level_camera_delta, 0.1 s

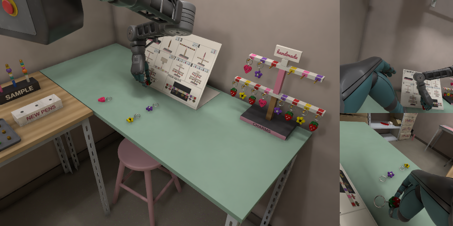R -106 659 1090, 28 96 8, -26 16 -95, 15, tips 15 27 124, 15 68 125, 7 45 62, -11 43 56. L -542 396 1118, 83 52 -21, -45 38 -81, 96, tips 15 12 123, 21 -106 124, 4 -106 125, -13 -107 122. Base. Camera 724, 0 61 79, 100 0 0

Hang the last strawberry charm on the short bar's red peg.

R549485470504494484485t501512497i502489497m500499500r500500500 L500500500 B500500500
